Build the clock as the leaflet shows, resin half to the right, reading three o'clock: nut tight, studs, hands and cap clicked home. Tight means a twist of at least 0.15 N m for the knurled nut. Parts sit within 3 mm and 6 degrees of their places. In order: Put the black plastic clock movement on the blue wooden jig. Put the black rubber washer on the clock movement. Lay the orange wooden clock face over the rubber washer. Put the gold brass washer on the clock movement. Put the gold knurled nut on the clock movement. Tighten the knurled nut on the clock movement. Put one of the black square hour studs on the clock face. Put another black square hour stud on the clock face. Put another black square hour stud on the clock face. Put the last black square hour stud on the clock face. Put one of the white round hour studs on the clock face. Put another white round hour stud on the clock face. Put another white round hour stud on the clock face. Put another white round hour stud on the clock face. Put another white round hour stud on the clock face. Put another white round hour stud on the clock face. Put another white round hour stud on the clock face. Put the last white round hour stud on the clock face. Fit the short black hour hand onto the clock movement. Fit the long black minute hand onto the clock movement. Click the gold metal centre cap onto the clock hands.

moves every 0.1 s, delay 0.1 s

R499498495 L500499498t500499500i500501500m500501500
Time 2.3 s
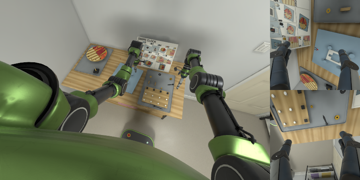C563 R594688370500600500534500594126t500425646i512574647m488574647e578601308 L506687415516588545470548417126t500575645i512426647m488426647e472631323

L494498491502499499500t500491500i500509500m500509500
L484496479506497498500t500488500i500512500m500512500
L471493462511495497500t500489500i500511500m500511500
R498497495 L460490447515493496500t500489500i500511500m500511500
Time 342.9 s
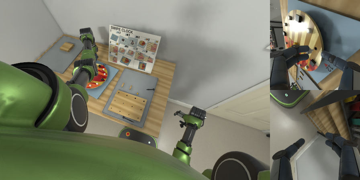C563 R588713295475591534448458574056t500463645i512536647m488536647e548654215 L409673404490579439514562577027t500523629i512479630m488479630e433612340

hold
hold
L500501499i500500501
L500504500
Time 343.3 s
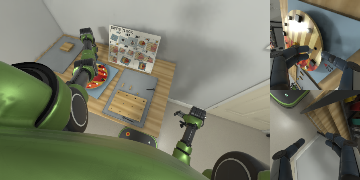C563 R588713295475591534448458574056t500463645i512536647m488536647e548654215 L409673404490579439514562577027t500523629i512479630m488478631e433612340

L500506500
L500506500
L500505499m500500499
L500504499
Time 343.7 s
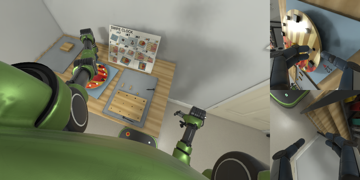C563 R588713295475591534448458574056t500463645i512536647m488536647e548654215 L409675405490579439514562577027t500523629i512478631m488478631e433611341

L501503499
L501503499
hold
hold
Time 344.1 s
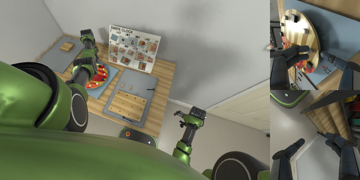C563 R588713295475591535448458574056t500463645i512536647m488536647e548654215 L409676405490579439514562577028t500523629i512478631m488478630e432611341

hold
Li500501499
hold
Lm500501500
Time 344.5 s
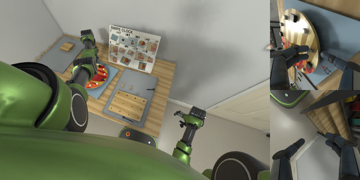C563 R588713295475591535448458574056t500463645i512536647m488536647e548654215 L409677405489579439514562577028t500523629i512477631m488478630e432610342

Li500502499
hold
Lm500501500
Li500502500
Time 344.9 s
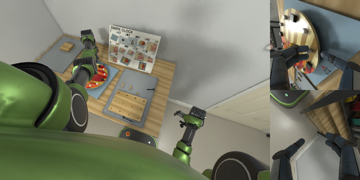C563 R588713295475591535448458574056t500463645i512536647m488536647e548654215 L409677405490579439514562577028t500523629i512478630m488478630e432611342

hold
L501498499m500502500
L501497499i500502500
hold
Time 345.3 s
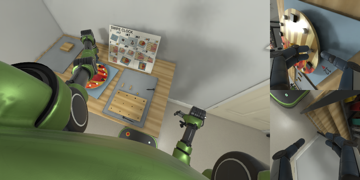C563 R588713295475591535448458574056t500463645i512536647m488536647e548654215 L409677405490579439514562577028t500523629i512478630m488478630e432611342

L501498498i500502500
L501498497
L501499497
hold
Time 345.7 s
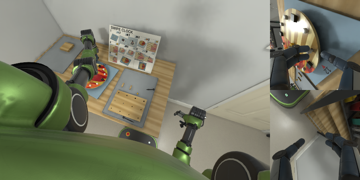C563 R588713295475591534448458574056t500463645i512536647m488536647e548654215 L409676405490579439514562577026t500523629i512479631m488479630e433611341

L500500498m500499501
hold
L500501499i500500499
Li500499500m500499500
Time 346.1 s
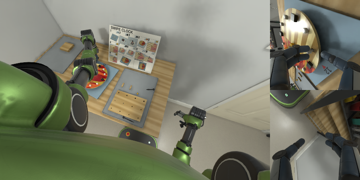C563 R588713295475591535448458574056t500463645i512536647m488536647e548654215 L409677404490579439514562577026t500523629i512480631m488479631e433611341

hold
hold
hold
Li500501500
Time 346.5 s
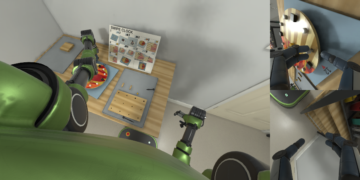C563 R588713295475591534448458574056t500463645i512536647m488536647e548654215 L409677405489579439514562577028t500523629i512478630m488478631e432611341

hold
hold
L501500499
hold
L501499500
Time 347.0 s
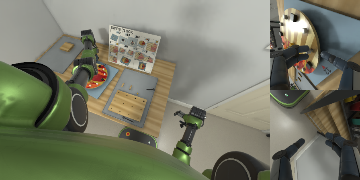C563 R588713295475591535448458574056t500463645i512536647m488536647e548654215 L409677405489579439514562577028t500523629i512478630m488478631e433611341

R500500499 L501499501m500501499
hold
L501500501m500502499
L501500501i500502500
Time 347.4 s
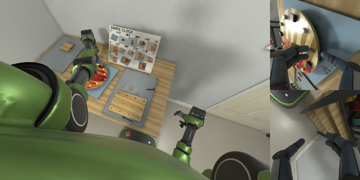C563 R588713295475591535448458574056t500463645i512536647m488536647e548654215 L409677405490579439514562577028t500523629i512478631m488477631e433610342

hold
hold
Li500503500
Lm500503500
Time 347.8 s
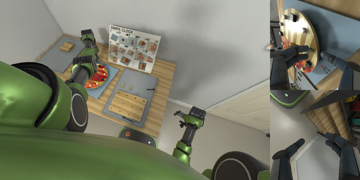C563 R588713295475591535448458574056t500463645i512536647m488536647e548654215 L409677406489579439514562577028t500523629i512477631m488477631e432609343

hold
hold
L501501499i500503499
Lm500503499
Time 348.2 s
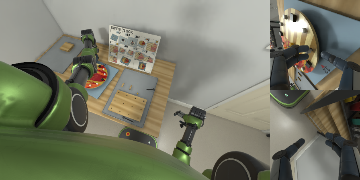C563 R588713295475591535448458574056t500463645i512536647m488536647e548654215 L409677406489579439514562577028t500523629i512478631m488478631e432609343

L501501500
L501500500i500503499
Lm500503499
L501499499i500503499
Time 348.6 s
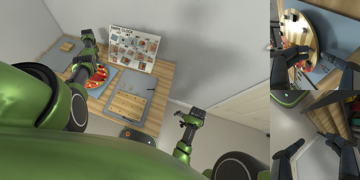C563 R588713295475591535448458574056t500463645i512536647m488536647e548654215 L409677406489579439514562577027t500523629i512478630m488479630e432608343

L500498499
L500497498
L500497497i500502500
Li500501500
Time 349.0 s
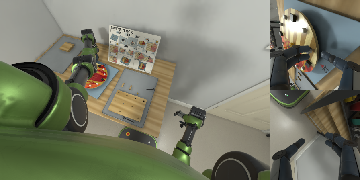C563 R588713295475591534448458574056t500463645i512536647m488536647e548654215 L409676406490579439514562577025t500523629i512480630m488480630e432608343

L500498497
Li500499500m500499501
hold
Li500498501m500498501
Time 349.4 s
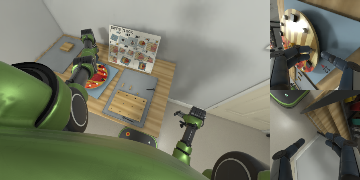C563 R588713295475591534448458574056t500463645i512536647m488536647e548654215 L409676406490579439514562577025t500523629i512481630m488481630e433609342

hold
Lm500498500
Li500499500
Li500499500
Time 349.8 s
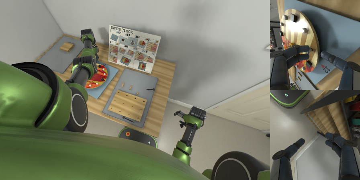C563 R588713295475591534448458574056t500463645i512536647m488536647e548654215 L409676406490579439514562577027t500523629i512479631m488479631e433609342

Li500499500m500499500
hold
hold
hold
hold
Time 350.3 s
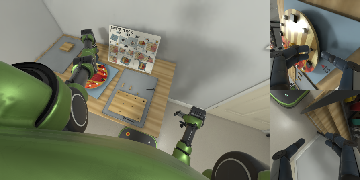C563 R588713295475591534448458574056t500463645i512536647m488536647e548654215 L409676406490579439514562577028t500523629i512478631m488478631e433609342

L501500499
hold
L501501498i500500499
L501501498
L501502498
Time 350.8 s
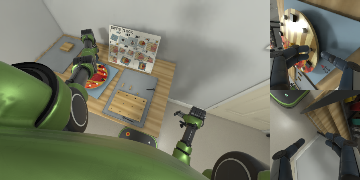C563 R588713295475591534448458574056t500463645i512536647m488536647e548654215 L409677406490579439514562577028t500523629i512478631m488478631e433609342

L501501498
Li500501500
Lm500501500
hold
